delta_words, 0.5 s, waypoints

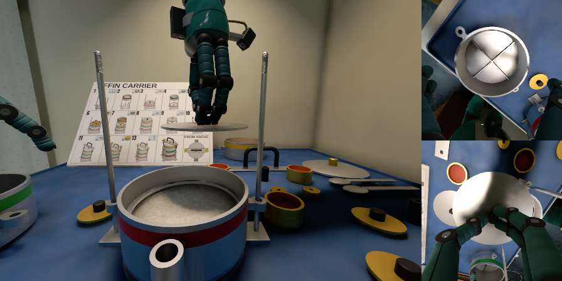R -10 -3 240, 0 100 1, 41 1 -91, 7, tips 0 -13 145, 12 11 146, -12 11 147. L -298 45 150, 0 100 0, 70 0 72, 126, tips 0 91 136, 12 -89 137, -12 -89 137. Base. Head -22 9. Camera 151, 0 16 99, 100 0 0

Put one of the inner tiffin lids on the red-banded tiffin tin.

R left 20 down 49 near 70 tipnear 1 ccw 17 close 7t500516493i500488495m500487495 L right 0i500500500m500500500 B500500500
